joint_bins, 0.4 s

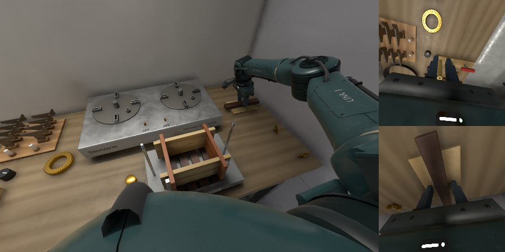R joints 85 36 -116 38 -85 71 -83, 592 -472 835, -1 -26 -97, 100 -3 0, 45. L joints 116 70 -108 91 98 -96 -70, 450 431 1037, 0 0 -100, -100 1 0, 18. Torso joints 389. Base. Head -18 48. Camera 105 -24 1315, 64 -21 -74, -31 -95 0

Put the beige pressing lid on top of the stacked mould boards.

126 126 128 125 129 127 127 104 128 128 128 128 128 128 128 42 128 128 128 128 128 128
